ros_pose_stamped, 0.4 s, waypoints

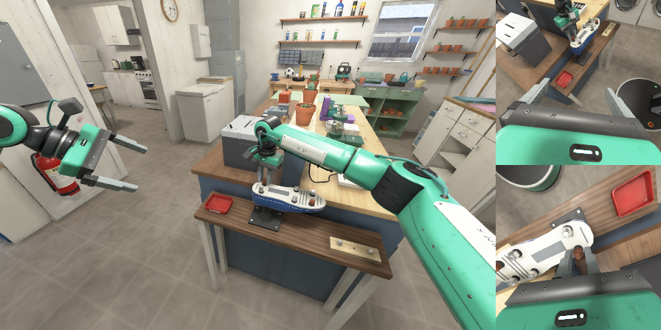R 681 5 193, -1 0 -100, 50 87 -1, 25. L 470 324 373, 41 -64 -65, -91 -26 -32, 110. Base. Camera 143 12 618, 83 9 -55, 11 -99 0
right_pose: {position: {x: 0.6814, y: 0.0051, z: 0.1933}, orientation: {x: -0.258, y: -0.966, z: 0.002, w: 0.003}}
right_gripper: {position: 0.0253}
left_pose: {position: {x: 0.4697, y: 0.3240, z: 0.3729}, orientation: {x: 0.686, y: -0.595, z: 0.402, w: 0.119}}
left_gripper: {position: 0.1100}
base: {forward: 0.0000, left: 0.0000, turn_left: 0.000}

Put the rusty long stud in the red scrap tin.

right_pose: {position: {x: 0.6812, y: 0.0050, z: 0.1932}, orientation: {x: -0.633, y: -0.774, z: 0.000, w: 0.000}}
left_pose: {position: {x: 0.4697, y: 0.3242, z: 0.3730}, orientation: {x: 0.686, y: -0.595, z: 0.402, w: 0.119}}
base: {forward: 0.0000, left: 0.0002, turn_left: 0.000}
